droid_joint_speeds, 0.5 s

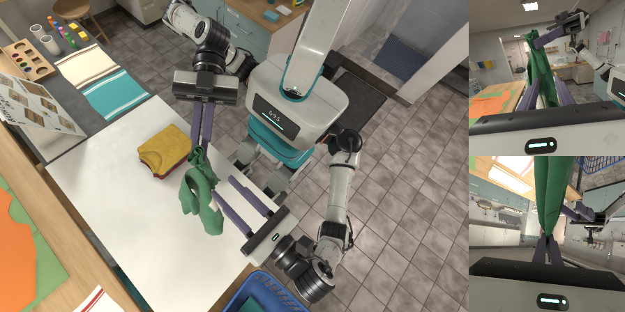R joints 141 30 -89 92 -83 50 -140, 511 36 564, 73 61 -31, -64 76 0, 6. L joints 75 32 -21 77 -53 82 -38, 498 99 468, -4 -100 -3, -100 4 0, 41. Torso joints 360. Base. Camera 624 208 980, -35 -27 -90, -70 71 7

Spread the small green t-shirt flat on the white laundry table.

[0.00, 0.00, 0.00, 0.00, 0.00, 0.00, 0.00, 0.96, 0.02, -0.12, -0.08, 0.03, -0.09, -0.13, 0.02, 0.74, 0.000, 0.000, 0.000, 0.000]
